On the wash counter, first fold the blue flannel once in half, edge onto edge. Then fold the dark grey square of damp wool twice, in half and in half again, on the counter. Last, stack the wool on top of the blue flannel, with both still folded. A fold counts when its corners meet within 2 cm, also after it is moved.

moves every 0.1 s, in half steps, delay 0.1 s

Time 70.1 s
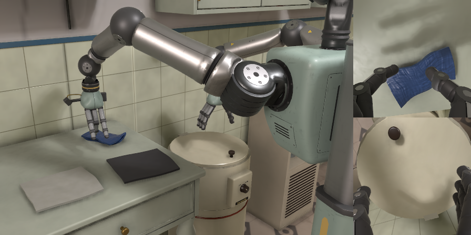C520 R544638603500600499407500464126t500425645i523574647m500574647r477574647e607539569 L425622548497600503458496591041t500530645i523399630m500471646r477401633e469525486

L536498498501534504500t500499500m500502500
L536496498501536504500t500495499i500500501m500506499r500497497
L533496498501536504500t500499500i500500501m500500501r500498498
L528498499503536503500i500500501m500499500
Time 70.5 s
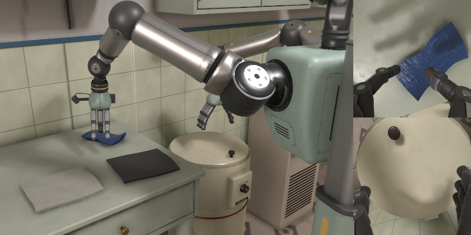C520 R544638603500600499407500464126t500425645i523574647m500574647r477574647e607539569 L432622548495600505484495599033t500527644i523397629m500476646r477402633e469521481

L527498498503536503500r500498498
L524498497501534504500
L523496499501534504500i500499499
L521496500501534504500i500498498
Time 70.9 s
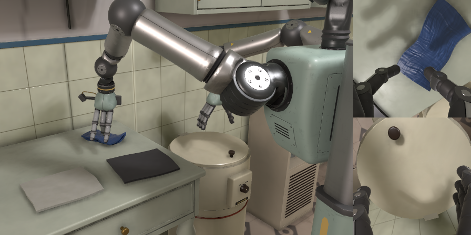C520 R544638603500600499407500464126t500425645i523574647m500574647r477574647e607539569 L438623548494599508515493599036t500527645i523399631m500474646r477405635e470517477

L518496500503536503500
L516498497501536502500r500495496
L514498498501536504500
L511498498501536504500i500497497e500500497
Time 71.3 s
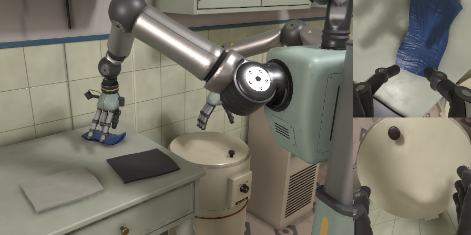C520 R544638603500600500407500464126t500425645i523574647m500574647r477574647e607539569 L441622548494599511541492591036t500527645i523399631m500474646r477402633e471515475

L511496498501534504500r500496496
L509498498501534504500r500497497
L506514498503528503500r500497497
L503532497501522502500
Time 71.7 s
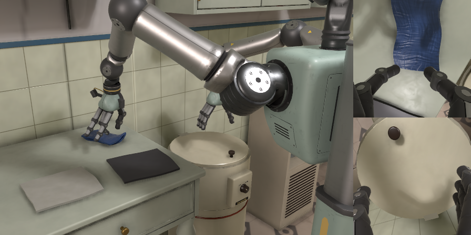C520 R544638603500600500407500464126t500425645i523574647m500574647r477574647e607539569 L443623548494599514561493579036t500527645i523399631m500474646r477401632e471514474

L502526499
hold
L503498500501500502500
hold
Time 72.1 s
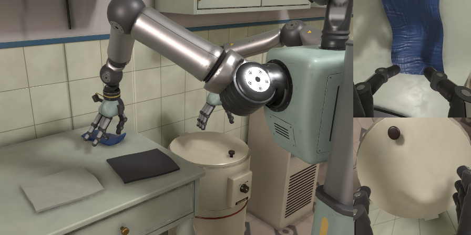C520 R544638604500600499407500464126t500425645i523574647m500574647r477574647e607539569 L443628548494599515566493575036t500527645i523399631m500474646r477401632e470516475

L503496497
hold
L502502499
L502506499
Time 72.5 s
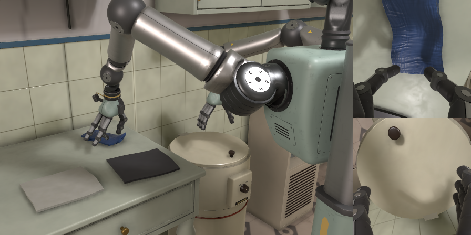C520 R544638603500600500407500464126t500425645i523574647m500574647r477574647e607539569 L443627548494599515566493575036t500527645i523399631m500474646r477401632e470516474

L503508497
L503510497
L503510497
L503508500
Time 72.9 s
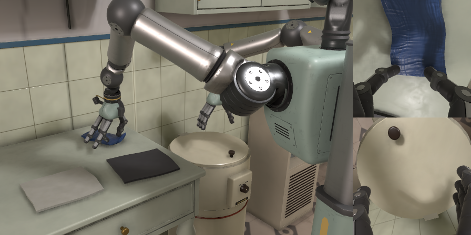C520 R544638603500600500407500464126t500425645i523574647m500574647r477574647e607539569 L443630547494599515566493575036t500527645i523399631m500474646r477401632e470517475

L503508500
L502508499
L502508499
L502508499
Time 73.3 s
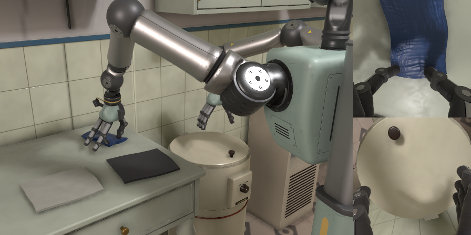C520 R544638603500600500407500464126t500425645i523574647m500574647r477574647e607539569 L443632548494599515566493575036t500527645i523399631m500474646r477401632e469518476

L503510497
L502498499m500500501
L502496499
hold
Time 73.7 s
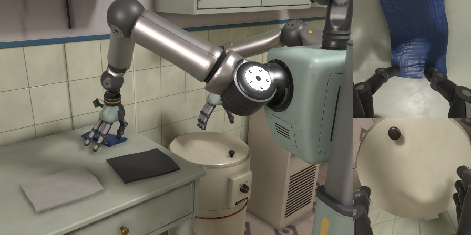C520 R544638603500600500407500464126t500425645i523574647m500574647r477574647e607539569 L442633548494599515566493575036t500528645i523399631m500474646r477401632e469518476

Lt500501501m500499501
hold
hold
L504500499
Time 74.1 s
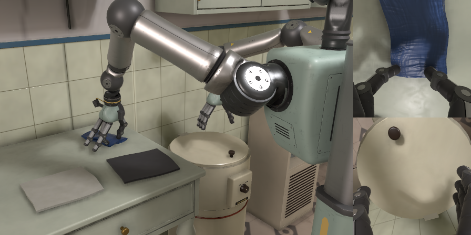C520 R544638603500600500407500464126t500425645i523574647m500574647r477574647e607539569 L442632548494599515566493575036t500528645i523399631m500474647r477401632e469518476

Lt500501500
L504502499
hold
hold
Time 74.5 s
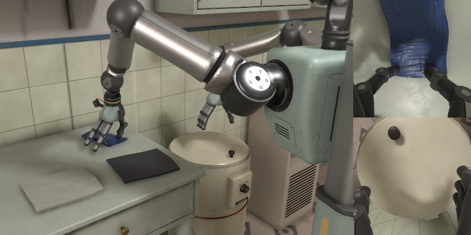C520 R544638603500600500407500464126t500425645i523574647m500574647r477574647e607539569 L443632548494599515566493575036t500528645i523399631m500474647r477401632e469518476

Lt500498500i500498498m500502500
L503502497t500494500m500506500
Lt500491500m500510500
Lt500494500m500506500
